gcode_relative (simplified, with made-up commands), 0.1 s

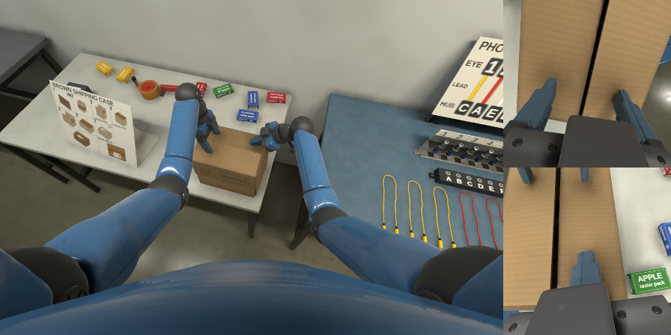R 609 -8 1002, 24 68 -69, 97 -19 15, 0. L 610 149 1008, -6 -19 -98, -97 25 1, 80. Base. Head 0 61. Camera 92 -1 1738, 48 0 -88, 0 -100 0

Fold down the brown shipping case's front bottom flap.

T2 G91 G1 X0.1 Y1.2 Z-3.7
